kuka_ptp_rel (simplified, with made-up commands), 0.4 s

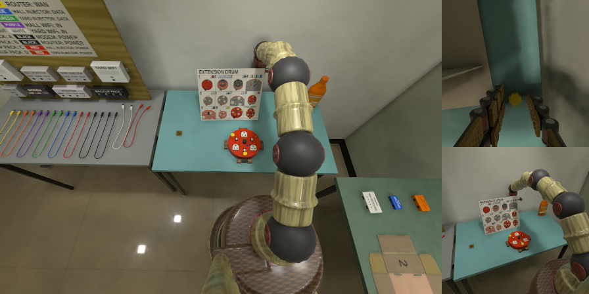R joints 6 52 19 51 0 58 -86, 807 -76 27, 0 -1 -100, 99 -16 0, 34. Torso joints 72. Base. Camera 44 186 856, 45 -4 -89, -8 -100 0

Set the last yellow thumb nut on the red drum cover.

PTP_REL {A1 0.04, A2 0.02, A3 0.04, A4 0.00, A5 0.00, A6 -0.06, A7 -0.04}
GRIP(9.2)
